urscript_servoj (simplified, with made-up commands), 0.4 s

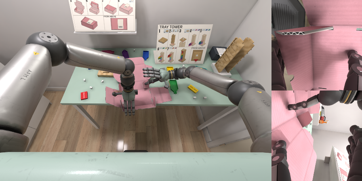R joints 62 32 -93 54 -19 67 33, 609 -70 925, -7 99 -15, -18 13 98, 126, tips 0 -76 145, 23 74 147, 0 74 147, -23 73 147. L joints 90 10 -122 88 -58 7 -8, 475 40 825, -11 -1 -99, 99 6 -11, 126, tips 0 76 145, 23 -74 146, 0 -75 147, -23 -74 146. Torso joints 789. Base. Head 0 56. Camera 123 -3 1504, 56 0 -83, 0 -100 0
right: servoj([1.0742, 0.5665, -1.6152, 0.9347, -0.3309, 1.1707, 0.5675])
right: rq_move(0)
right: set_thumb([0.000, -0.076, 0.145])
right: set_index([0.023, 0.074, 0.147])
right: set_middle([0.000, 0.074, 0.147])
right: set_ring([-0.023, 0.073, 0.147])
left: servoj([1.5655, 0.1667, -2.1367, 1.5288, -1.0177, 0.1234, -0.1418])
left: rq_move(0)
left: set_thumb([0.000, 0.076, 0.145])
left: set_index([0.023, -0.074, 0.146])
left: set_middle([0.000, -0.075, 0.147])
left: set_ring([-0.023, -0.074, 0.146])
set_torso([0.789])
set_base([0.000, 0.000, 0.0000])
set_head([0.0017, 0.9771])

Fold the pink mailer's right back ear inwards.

right: servoj([1.0774, 0.4971, -1.6616, 0.8391, -0.2995, 1.2115, 0.5257])
right: set_thumb([0.000, -0.074, 0.145])
left: servoj([1.5483, 0.1599, -2.1462, 1.4867, -1.0198, 0.1620, -0.1664])
left: rq_move(17)
left: set_thumb([0.000, 0.063, 0.149])
left: set_index([0.023, -0.063, 0.150])
left: set_middle([0.000, -0.070, 0.148])
left: set_ring([-0.023, -0.074, 0.147])
set_base([0.000, 0.000, -0.0004])
